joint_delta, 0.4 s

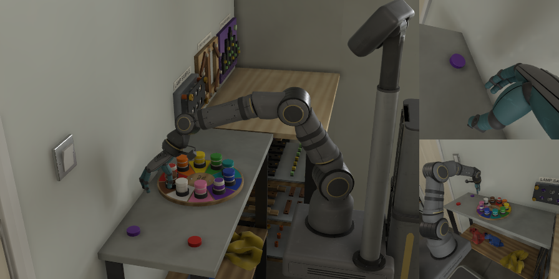R joints -20 20 -16 90 30 40 -41, 564 117 93, -1 0 -100, 87 50 -1, 52, tips 13 7 105, 18 72 106, 3 72 106. Torso joints 447. Base. Camera -4 1459 952, 26 -86 -44, -96 -27 -4

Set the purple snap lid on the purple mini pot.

R422633507334453503630501t500500500i500499500m500500500 B500500500
